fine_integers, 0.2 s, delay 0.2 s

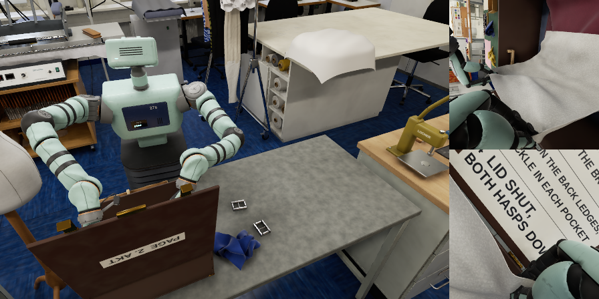R 704 -174 188, 18 -5 -98, 98 14 17, 0, tips 11 36 104, 18 39 105, 3 40 106. L 670 56 210, 63 13 -77, -6 99 12, 0, tips 12 -42 104, 19 -42 106, 3 -41 105. Base. Camera 1250 46 935, -77 20 -61, 27 96 -2
70440,-17413,18803,19481,22427,1127,0,1130,3639,10380,1826,3911,10450,286,3991,10579,67024,5550,21014,-180,24561,1716,0,1163,-4203,10356,1880,-4209,10554,278,-4080,10463,0,0,0

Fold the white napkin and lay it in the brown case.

71999,-17271,16118,19031,22104,1506,0,1837,7045,8182,1435,1507,8952,524,2522,9634,68507,5782,18337,-426,24250,1960,0,1793,-7486,8184,1383,-1522,8973,405,-2930,9713,2,2,0
